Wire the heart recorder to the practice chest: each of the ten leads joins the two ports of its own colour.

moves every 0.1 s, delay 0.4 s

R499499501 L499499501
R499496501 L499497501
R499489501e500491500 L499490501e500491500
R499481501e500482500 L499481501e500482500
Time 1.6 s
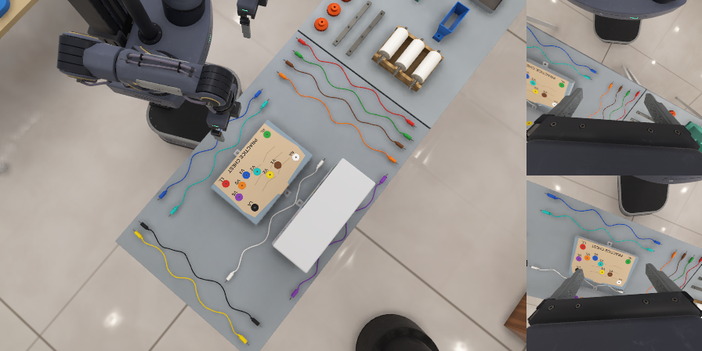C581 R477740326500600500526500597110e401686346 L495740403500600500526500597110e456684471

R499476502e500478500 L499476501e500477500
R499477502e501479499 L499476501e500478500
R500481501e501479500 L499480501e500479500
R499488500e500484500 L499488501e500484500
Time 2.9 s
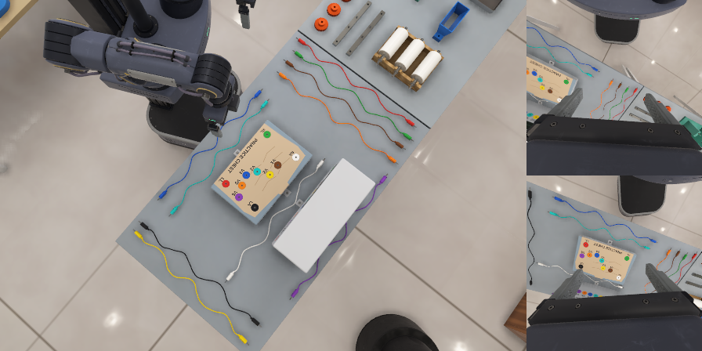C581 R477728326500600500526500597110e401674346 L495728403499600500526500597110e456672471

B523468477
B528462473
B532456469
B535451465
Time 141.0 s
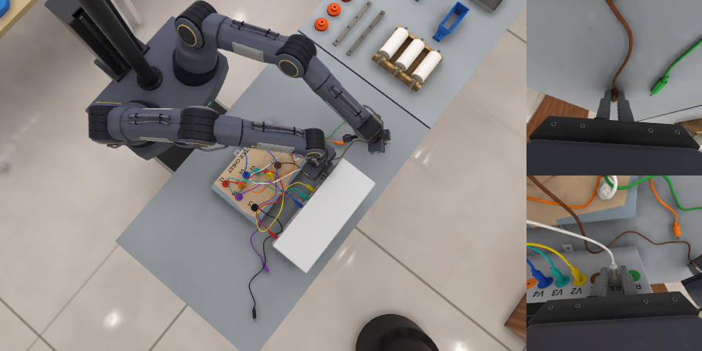C581 R552796296527594478563500577022e462715314 L610817329547588500500500600011e524731369

R490479503 L454468492500512500500
R486471500500501500500 L448472491500512500500
R480471489499504499500 L447476492500512500500
R473478476498506498500 L446476491500513500500
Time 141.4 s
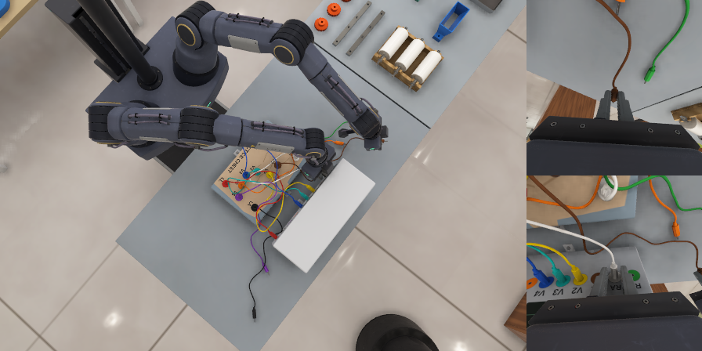C581 R551794297527594478563499577022e461713314 L601803327547588495509500600011e518713373

R468488465497507497500 L447477489501513500500
R465495460497508497500 L448478486501512500500
R462499458497509497500 L448479481500512500500
R461500459497509497500 L450481477500513500500
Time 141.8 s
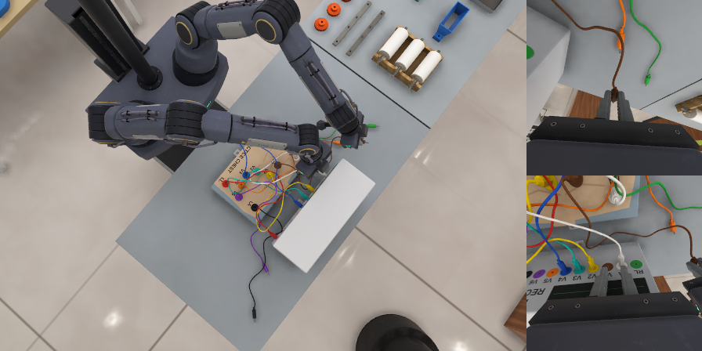C581 R544783292527593476567500574022e454702313 L579792324546588486528501596011e507695378

R460500459496509497500 L453485470500513500500e487491501
R460499459496509497500 L457489464500513500500
R461499460496509497500 L463499461500512500500
R461499461496509497500 L470511463500511500500
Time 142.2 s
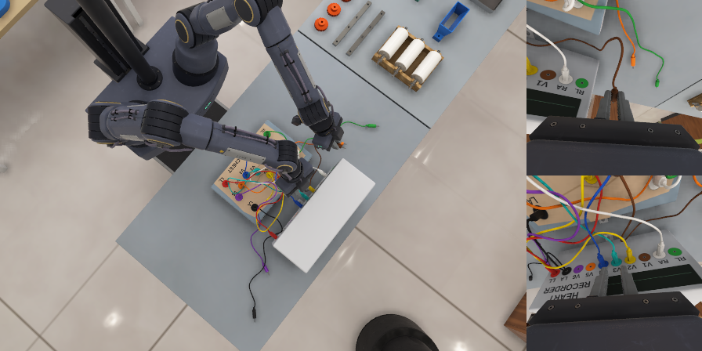C581 R529782276528591468575499566022e444692309 L558783316543587478545500589011e497685382

R462500461496509498500 L480523472500508500500
R461500459496510498500 L489531482499505500500
R464501458496510498500 L496527492
R467502456495509498500 L499517498
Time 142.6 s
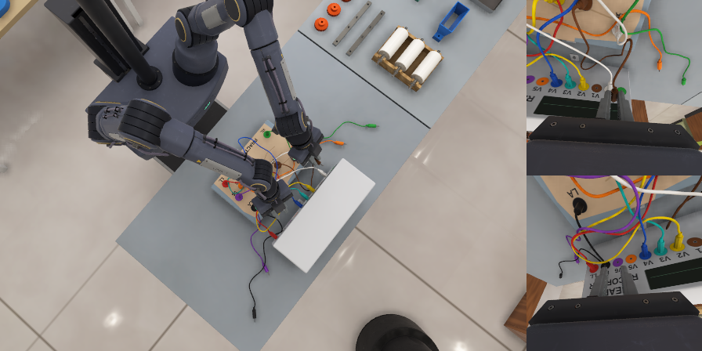C581 R512782259528587459583499555022e436687307 L542783301539588472560499580011e494686376

R472504452495509498500 L500508500
R479506452495509498500
R486508449495509498500 L500500501
R493509448495509499500
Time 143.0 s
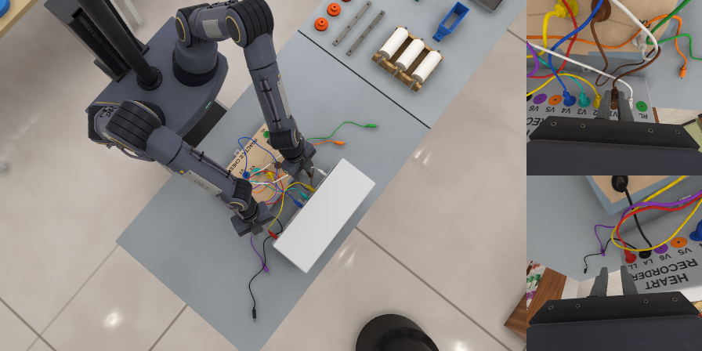C581 R497783240524584451590499543022e432685305 L539794296538587469563500578011e494690368

R498511448496509499500
R502512448495509498500
R504513447495509498500
R506514448495509499500
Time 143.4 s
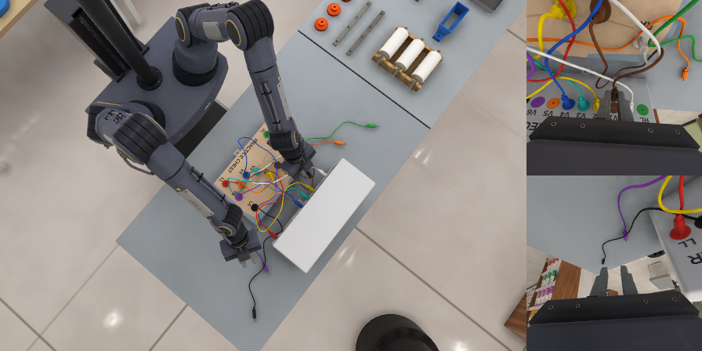C581 R491786221520580443595500532022e435689300 L540795296538587469563500578011e494691368

R507516451495509499500
R507520454495508499500
R505523463496507499500
R503525476497505499500
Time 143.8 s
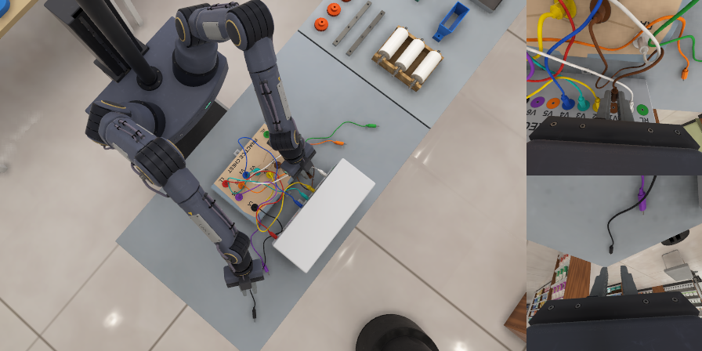C581 R492792198513576436598500519022e443701289 L540795296538587469563500578011e494691368

R502522487497503500500
R501514496
R500507500
R500502501500500499500
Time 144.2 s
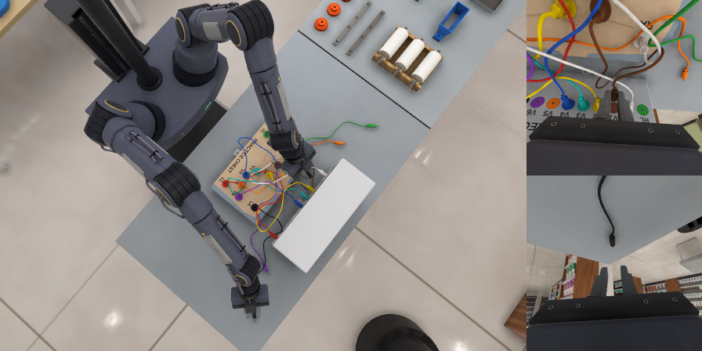C581 R494802179505572431600500507022e449725277 L540795296538587469563500578011e494691368

hold
hold
hold
hold
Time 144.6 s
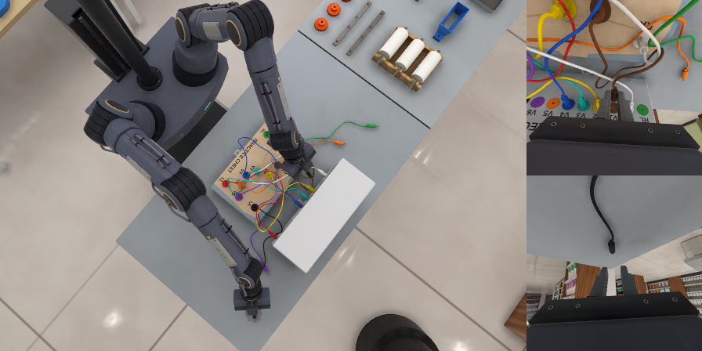C581 R494807178504571429600500506022e450730276 L539795296538587469563500578011e494691368

R500499502
R500499503 L500500502
hold
R500498502
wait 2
R498507501 L503499498
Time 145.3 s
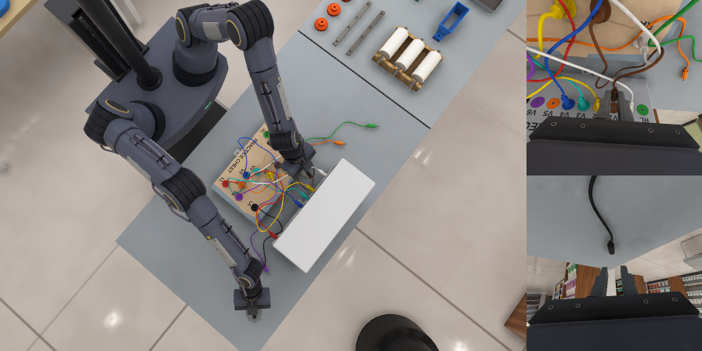C581 R494807178505571430600499506022e450729277 L540795296538587469563500578011e494691368

R498515500 L507499496
R497522500500500501500 L509499495
R498522501 L508498494
R498516501 L506498494
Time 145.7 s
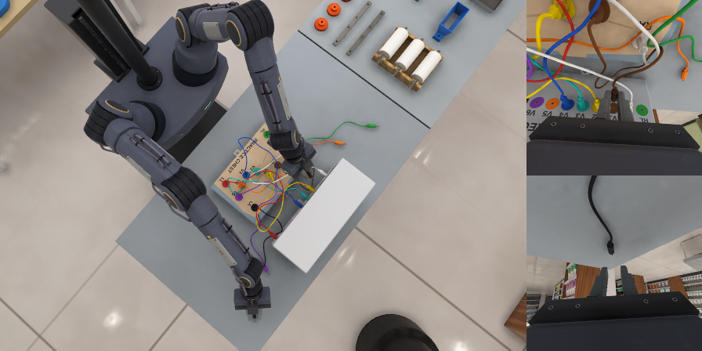C581 R495808178505571429600499506022e451730277 L540795296538587469563500578011e495691368

R498509501500500500478 L506499495
R499503501 L507499495
L507499495
L508499494
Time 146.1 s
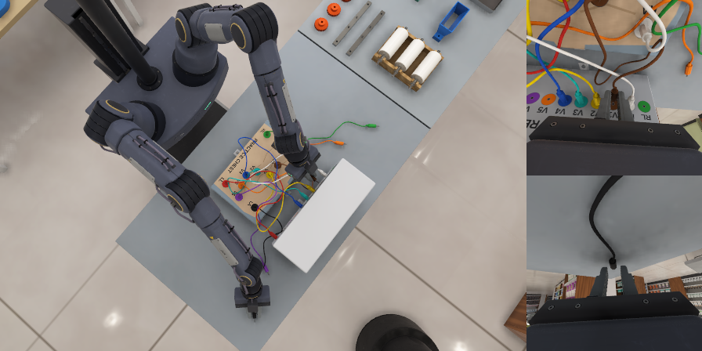C581 R494817178504571430600500506022e452736276 L544795293538587469563500578011e497693367

L508499494
L511499492
L512499491
L510499493
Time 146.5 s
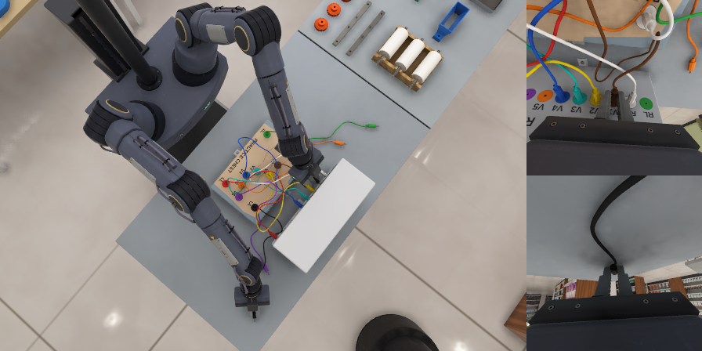C581 R494818178504571430600500506011e452737276 L546795291537588470563500578011e499695366

L508499494
L503499498
L499499501
L498499502
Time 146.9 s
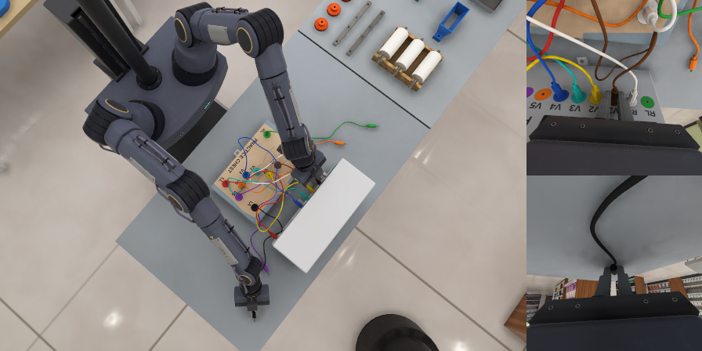C581 R494818179504571430600500506011e452737275 L547795290536589471563500578011e501697366

hold
hold
hold
hold
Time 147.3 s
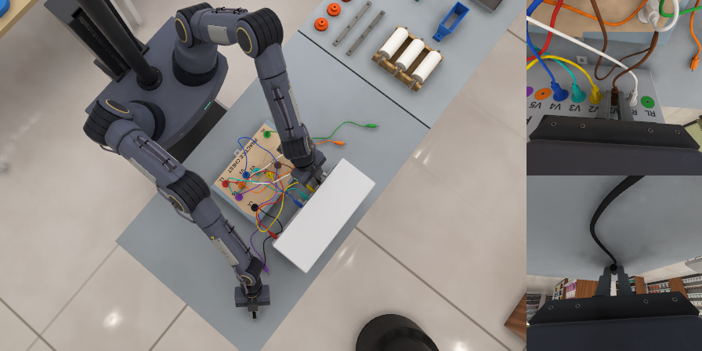C581 R494818178504571430600500506011e452737275 L547795290537588470563500578011e500696366

R499493501 L498499501500500500511
R499485503500499500500
R499473510499497500500
R499465520500494500500e495460511
R499464533500490500500
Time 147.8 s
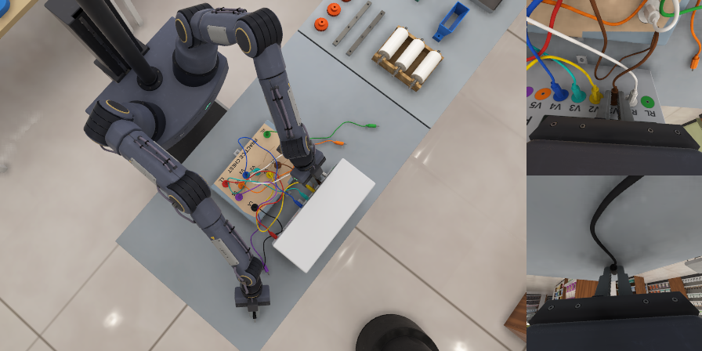C581 R494817178504571430600500506011e452736276 L547795290538587470563500578011e499696366

R499468543500487500500 L500498502
R499472551500486500500 L498494503
R498477554501486500500 L495488506
R498479554500486500500 L493479511
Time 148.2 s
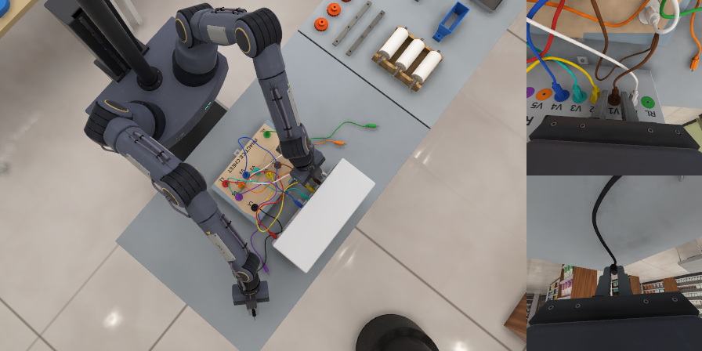C581 R494805186510571430599500515011e450720281 L547795290538587470563500578022e499695366

R498480554500485500500 L495472517500498500500
R500479556500485500500 L507473525500495500500
R500480555500485501500 L520482530499492499500e502491521
R504480556500485501500 L532493534497490497500e505495517
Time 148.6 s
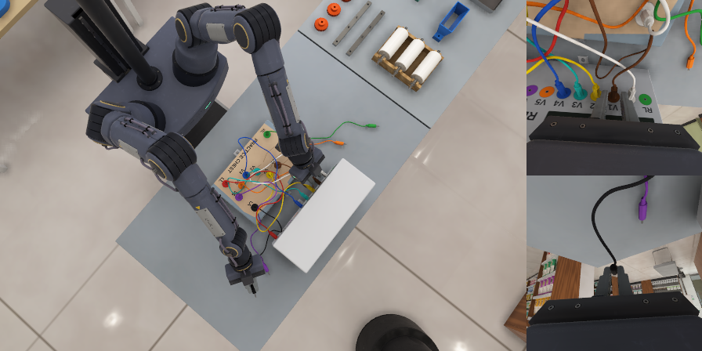C581 R494795205523571433594500533011e448705293 L545791292538587470563500578022e498694367

R507481555500485500500 L538501534495489495500
R514483554501485500500 L541506534493489494500
R520489550501485500500 L540508533493489494500
R524501542500486500500 L539510533493489496500
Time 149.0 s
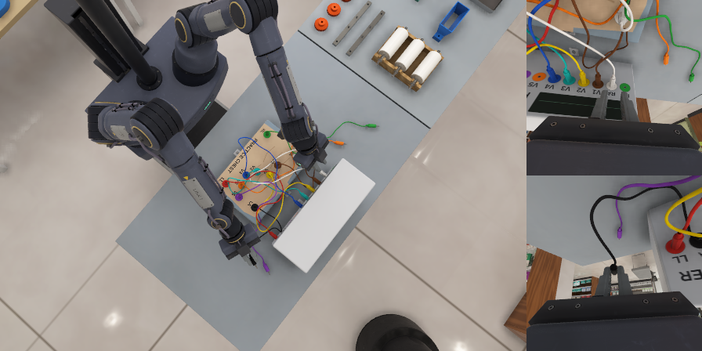C581 R494787228537571440585500553011e443692309 L550782302541587472556500583022e497688376

R526513534500488500500 L539512533494489498500
R519524521500492500500 L539513533496489500500
R511529510500496500500 L539513533498489503500
R504524503 L539513533501490506500
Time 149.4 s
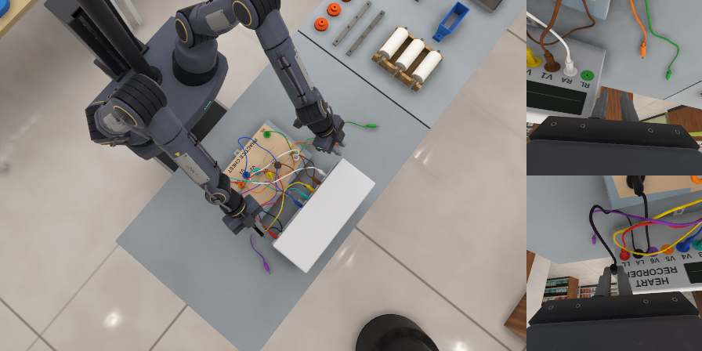C581 R501781250550571450571500570011e435683319 L568785316552580471542505590022e498687379

R501515500e515515506 L538514533503490509500
R499506500e507508503 L535517531505489511500
Re503503500 L531522528506490512500
L522524520506492511500
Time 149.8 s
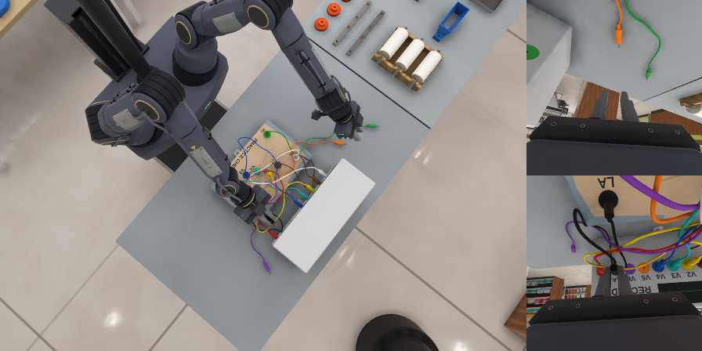C581 R509792257554571455564500577011e444689324 L585791330554580476527510596022e505692382

L514525513506494510500
L506519506505497507500
L501511502504499504500
hold
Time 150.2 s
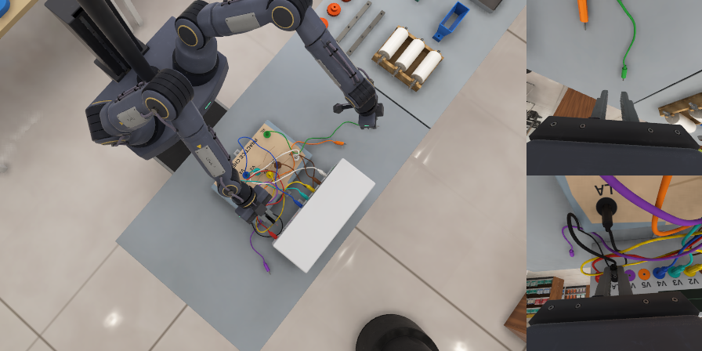C581 R509794257554571455564500577011e448693326 L601801343541591491510505599022e521708388

L498500500
hold
hold
L499498500500500500500
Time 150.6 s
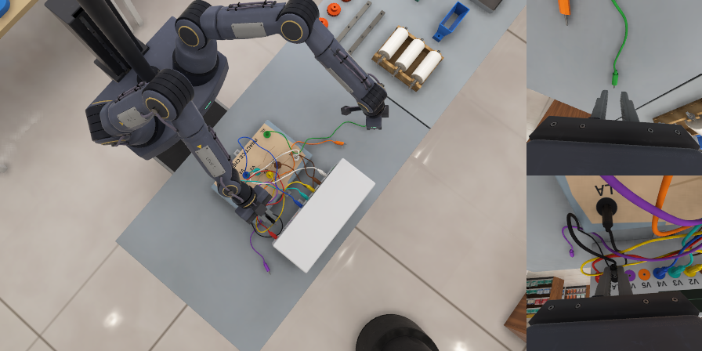C581 R509794257554571455564500577011e448693326 L603807345534594498507500600022e525715386

hold
R499500499
R498501498
hold
hold
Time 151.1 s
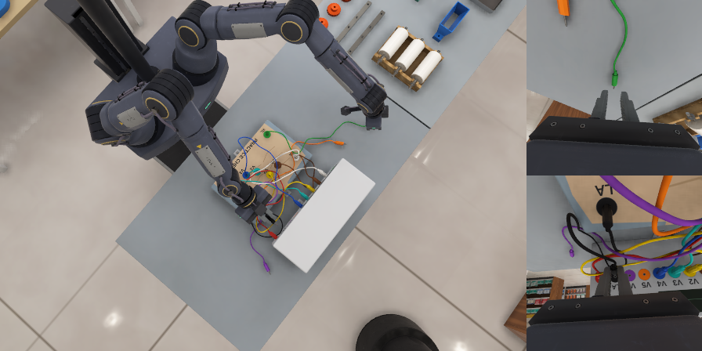C581 R509794257554571455564500577011e448693326 L603807345534594498507500600022e525715386

hold
R502499498500499500500 L498507500
R506498495 L498516500
R507498493 L498523500
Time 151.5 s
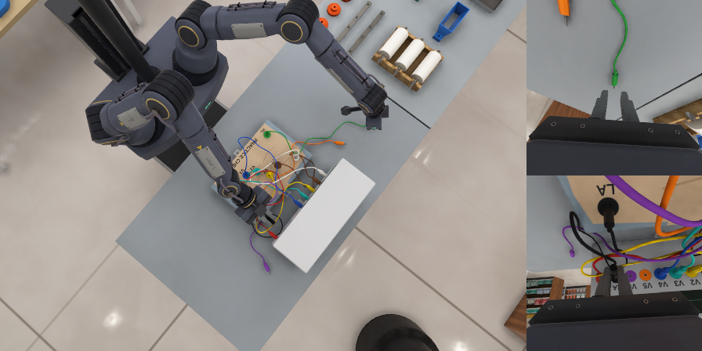C581 R509795257554571455564500577011e448693326 L603807345534594498507500600022e525715386

R507498493500500499500 L498524500
R506499494 L498517500
R506499494 L498510500500500500478
R506500494
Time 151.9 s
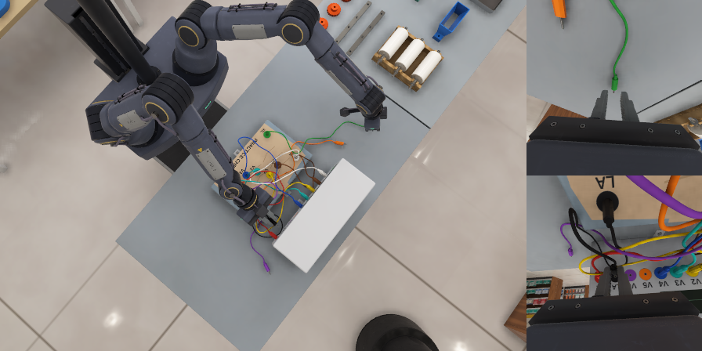C581 R511794255554571455563500577011e448693322 L602813345534594498507500600022e526718385

R506499494 L498500500
R506499493
R508499492
R509500491
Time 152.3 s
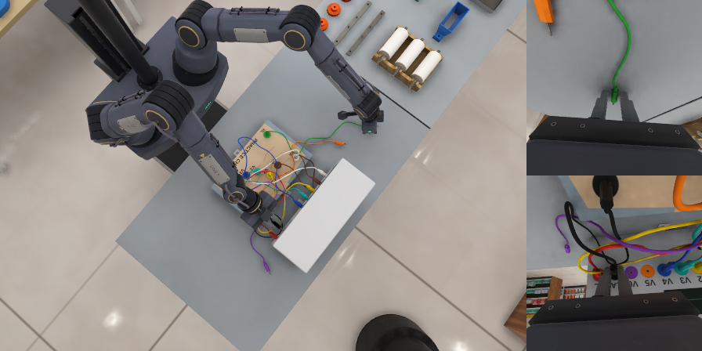C581 R514794253555571455563500578011e448694319 L602818345534594498507500600017e527721384

R511500490
R509500491
hold
R502499496
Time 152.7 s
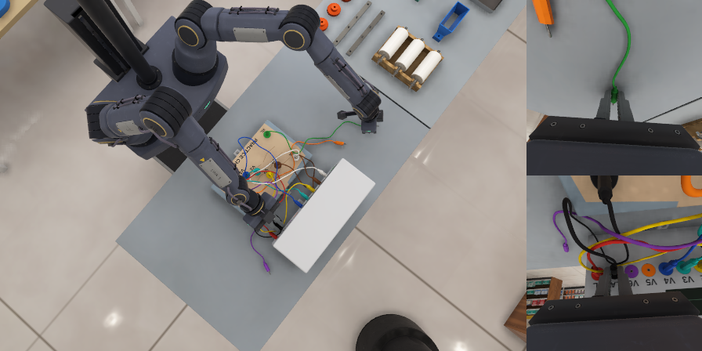C581 R515794252554572456563500578011e447694316 L602818345534594498507500600011e527721384

R498499500
R497499501
hold
hold
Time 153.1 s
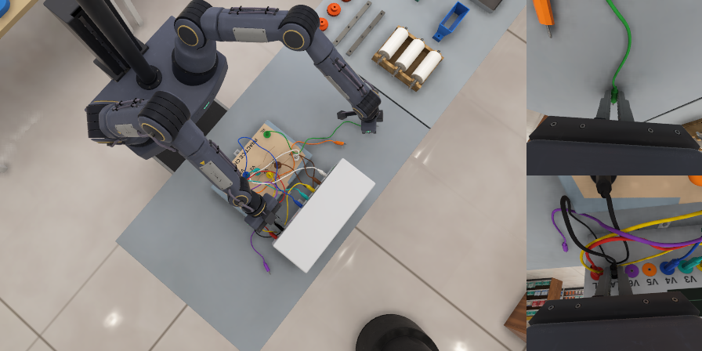C581 R516794251554572456563500577011e447694313 L602818345534594498507500600011e527722383

hold
hold
R497499500500500500511 L498494500
L497486500500501500500
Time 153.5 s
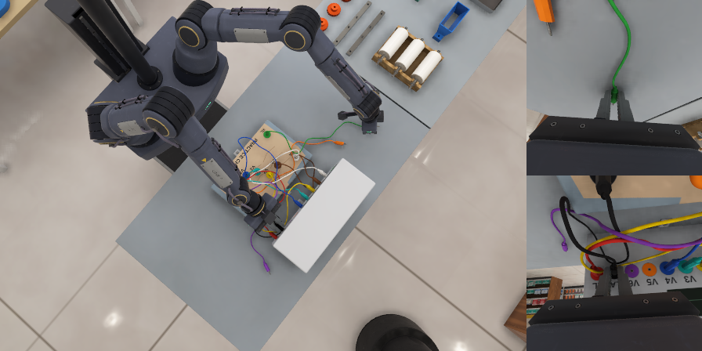C581 R516794251555571455563500577011e448694317 L602818345534594498507500600011e527721384

L492473496500503499500
L484464492500505500500e490476508
R498499500 L474462485500509500500
R498499500500500500507 L466466482500511500500
R496495503 L459471478500512500500
R490490504 L456473476500513500500
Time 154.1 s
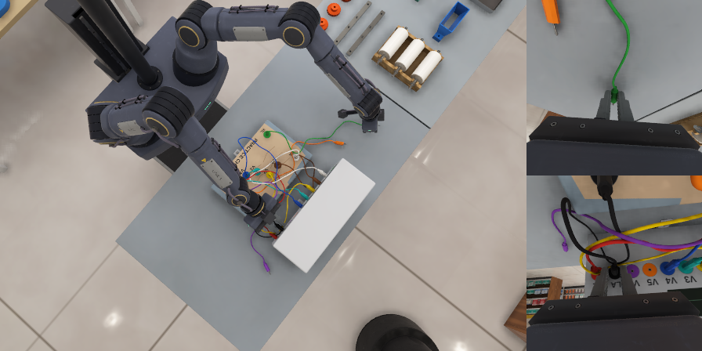C581 R516794251555571456563500578022e448694317 L600811344535594497510500599011e524714386

R484481505500500501500 L455475475500514500500
R478475503501500502500 L455476475500514501500
R473477492503501504500 L455477474501513501500
R469482479505502506500 L455477472500513500500
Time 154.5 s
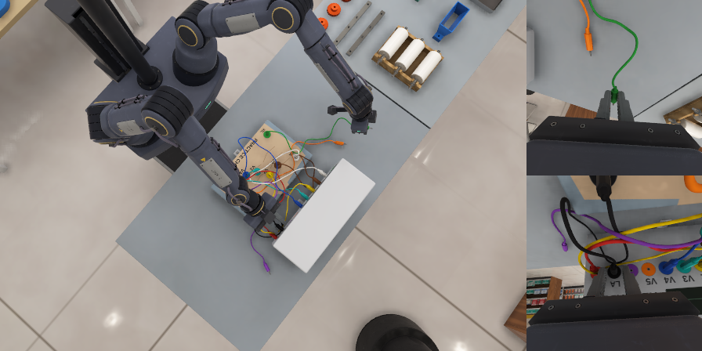C581 R515793252555571456563500578029e446692317 L586798336534594491526500597011e516701388

R464489468506502507500 L457479469500513500500
R462496465507501507500 L460483468500513500500
R470506464508501508500 L467496470500512500500e498501490
R484513464508502509500 L476511473500510500500
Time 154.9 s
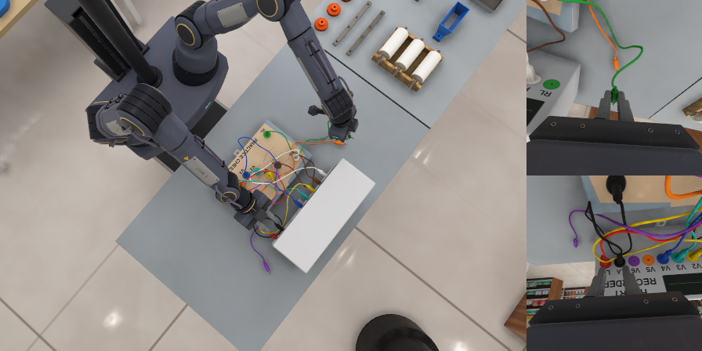C581 R506784251551574457564501577029e429683305 L567788326531594485545499589011e508692389

R505521465507502508500 L489524482500506501500
R519526466507502508500 L496529490500504501500
R526529471507502508500 L500523497
R527530476506502507500 L500514500
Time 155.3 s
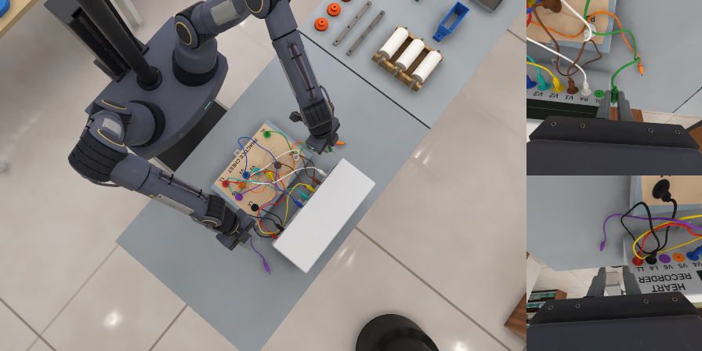C581 R492784236541584464566500576029e414686283 L552784313528594480560499580011e505691385

R520530483505501505500 L499505501
R512528489503501504500
R506521495
R502513499
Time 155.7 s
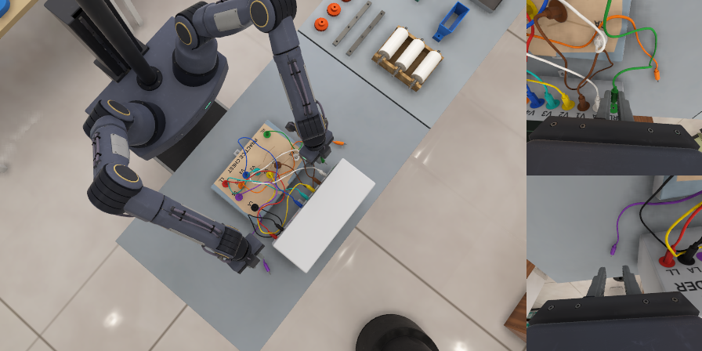C581 R499794224531591472568500574029e421699272 L550794308526594479564500577011e508695381

hold
hold
hold
R500499501
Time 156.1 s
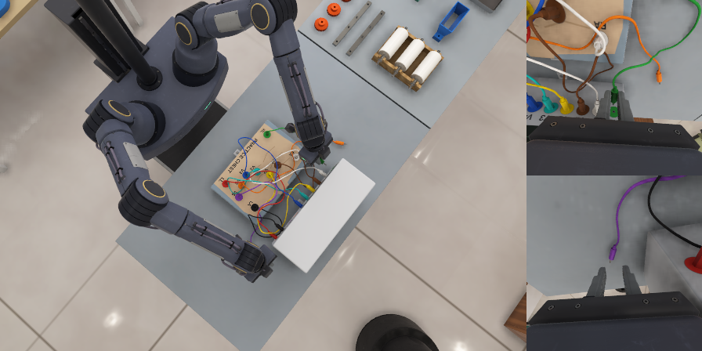C581 R505807218525594477569500573029e431714267 L550795308526594479564500577011e508695380

R500501501 L500499500
R500507501501500500500 L503499498
R499515501 L507499496499500499500
R499521501 L508500496
R499524502500501500500e505516495 L509499496
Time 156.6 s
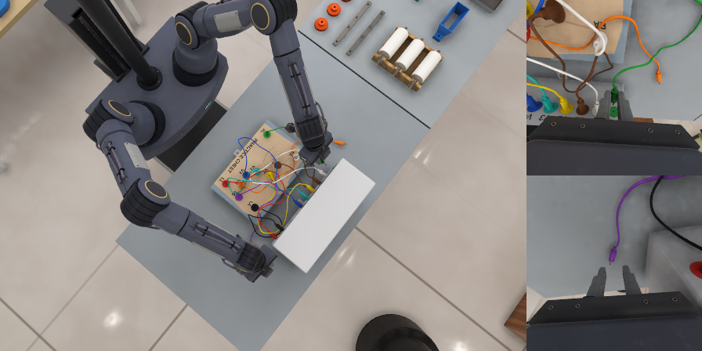C581 R505807218525594476569500573029e431714267 L550795308526594479564500577011e508695380

R500517501 L508499495
R500510501500500500471 L507499495
R500503501 L506499495
L508499494
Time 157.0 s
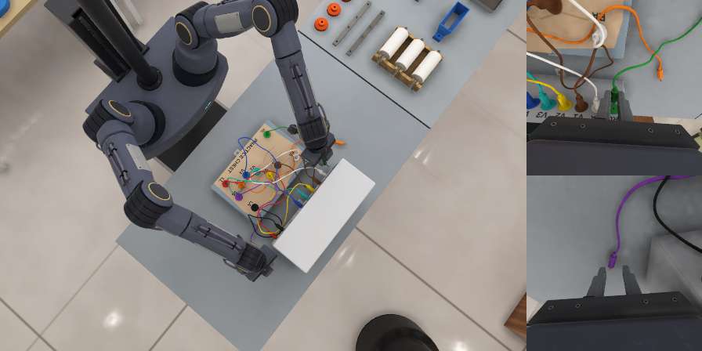C581 R505814218525594477569499573029e433719265 L553795306527594478564500577011e509697379

L508499494
L508499494
L511500492
L511500492
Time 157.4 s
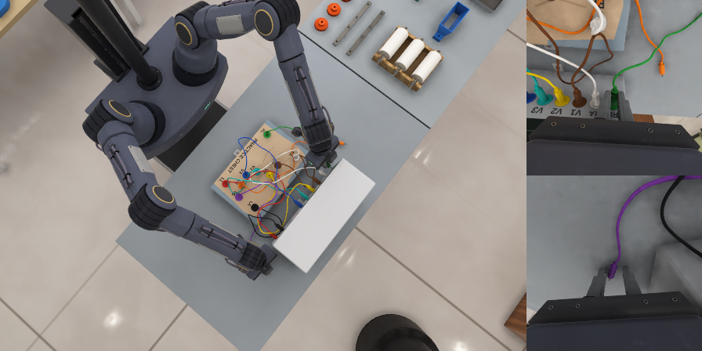C581 R505819218525594477569499572022e433721265 L556795304527594478564500577011e511700377

L510499493
hold
L505499497
L500499500
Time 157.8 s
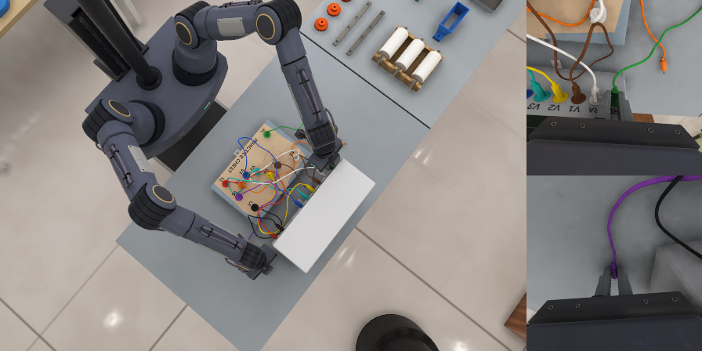C581 R505819218525594477569499572011e433721265 L557795303525595479564500577011e512701376

L499499501
hold
hold
L499499501500500500500
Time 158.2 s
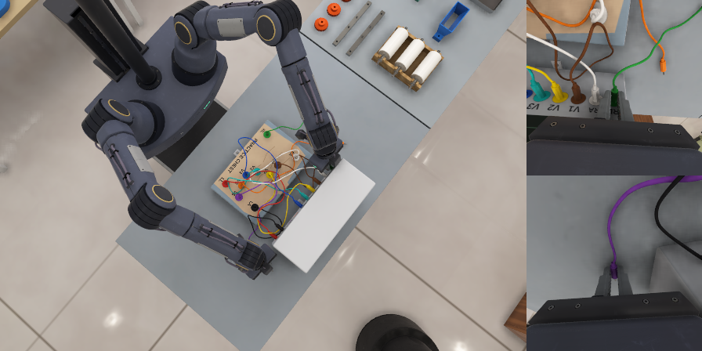C581 R505819218525594477569499572011e433721265 L557795303525595480564500577011e511701376

hold
hold
hold
R498493501 L499499501500500500511
R498485503
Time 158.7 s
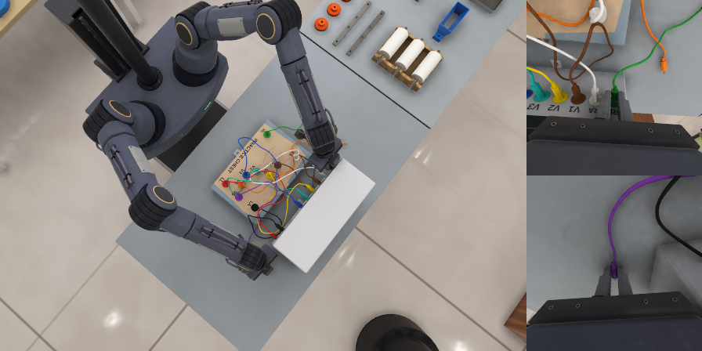C581 R506819218525594477569499572011e433721265 L557795303526594479564500577011e511700377

R495473508
R490463514
R483460523500499500500
R478462531500498500500 L499498501
R475467536 L498493502
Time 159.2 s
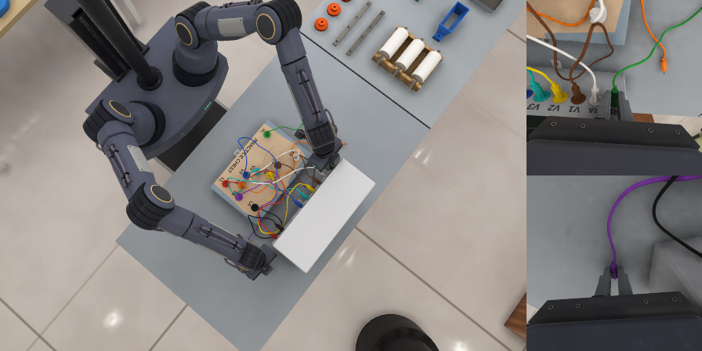C581 R505815219525594477569499572011e433719265 L557795303526594479564500577011e511700377

R474469539501499501500 L497487504499500499500
R477470542501499501500 L496477510499498499500
R484470544500498501500 L497471516500496499500
R498474543 L504479524500491500500
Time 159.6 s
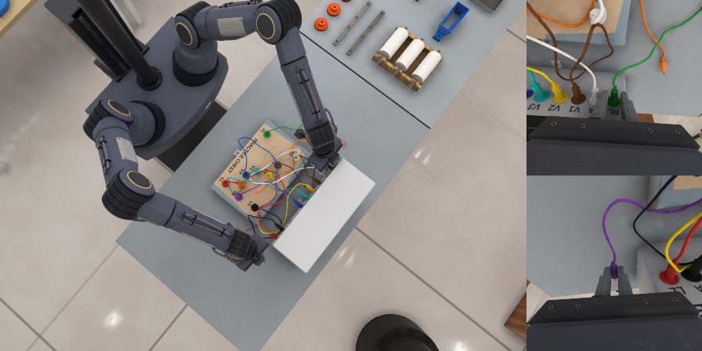C581 R496797231526594477568499573011e422699273 L557794304526594479564500577022e511700377

R513477542501499501500 L514494529500486500500
R530484536501499500500 L522512532500483500500
R541492530501498500500 L525523532500482500500
R542505522 L525530531500482500500
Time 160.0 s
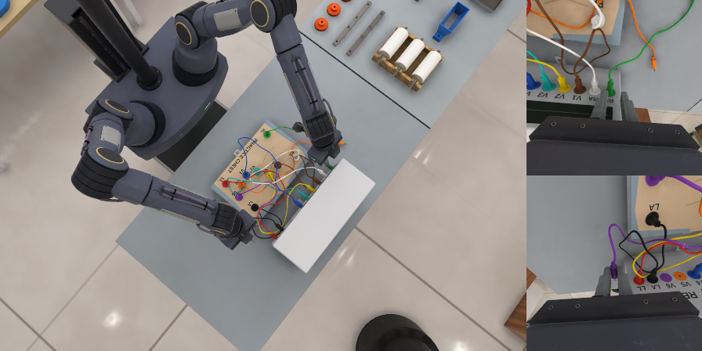C581 R490787246525594478566500575011e415688281 L556785308528594479560500580022e508695381

R539516517500499500500e536520501 L522533528500482500500
R527526510e531521498 L516534521500485500500
R515530504 L510531513500489500500
R506523501 L503521506
